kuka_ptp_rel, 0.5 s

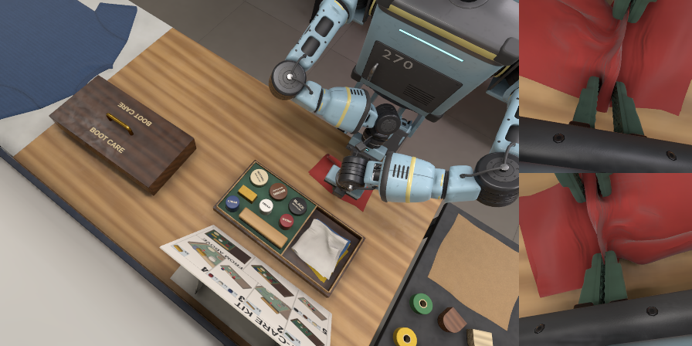R joints 88 9 -107 118 -142 93 114, 343 14 17, 44 1 -90, 1 -100 0, 2. L joints 105 9 -114 84 100 -69 -108, 428 14 16, -20 0 -98, -1 100 1, 17. Torso joints 464. Base. Camera 924 -26 969, -37 -19 -91, -56 82 6

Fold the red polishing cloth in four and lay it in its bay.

R: GRIP(0.0)
L: PTP_REL {A1 -0.14, A2 -0.42, A3 0.34, A4 -0.56, A5 0.20, A6 -0.17, A7 -0.03}
L: GRIP(26.1)
